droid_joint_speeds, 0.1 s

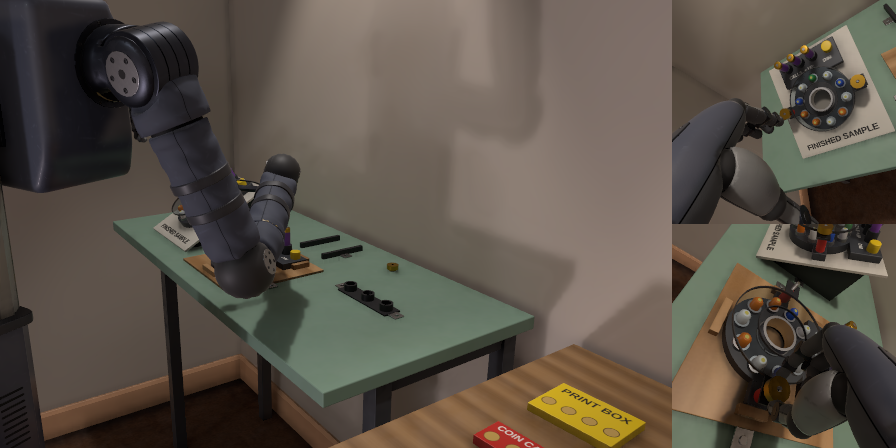R joints 10 18 -20 108 -140 78 152, 461 -102 69, 0 0 -100, 56 83 0, 11, tips 12 29 124, 17 64 125, 7 45 62, -11 43 56, -22 41 51. L joints 40 81 -39 129 63 -65 38, 461 315 273, 1 0 -100, -99 17 -1, 96, tips 15 12 123, 21 -106 124, 4 -106 125, -13 -107 122, -28 -104 102. Torso joints 780. Base. Camera -576 -920 526, 82 49 -29, 52 -86 1

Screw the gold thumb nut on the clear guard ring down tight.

[-0.17, -0.15, 0.06, 0.17, -0.51, -0.04, 0.52, 1.00, 0.000, 0.000, 0.000, 0.000, 0.000, 0.000, 0.000, 0.000, 0.000, 0.000, 0.000, 0.000, 0.000, 0.000, 0.000, -0.01, 0.02, 0.00, 0.00, 0.01, 0.02, 0.00, 0.00, 0.000, 0.000, 0.000, 0.000, 0.000, 0.000, 0.000, 0.000, 0.000, 0.000, 0.000, 0.000, 0.000, 0.000, 0.000, 0.000, 0.000, 0.000, 0.00]
